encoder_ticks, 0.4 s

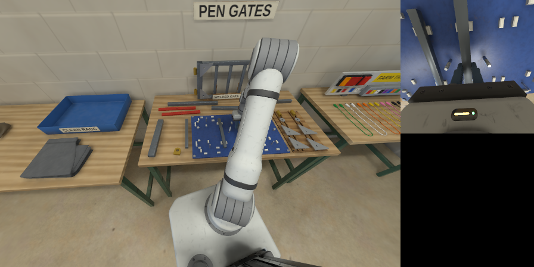R joints 35 34 109 0 36 -21, 475 -293 63, 0 0 -100, -25 -97 0, 20. Torso joints 530. Base. Camera -4 126 708, 60 -20 -78, -31 -95 0
2449,2439,3290,2047,2461,1811,20,530,0,0,2048

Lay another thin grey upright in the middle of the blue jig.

2449,2472,3291,2047,2427,1811,0,530,0,0,2048
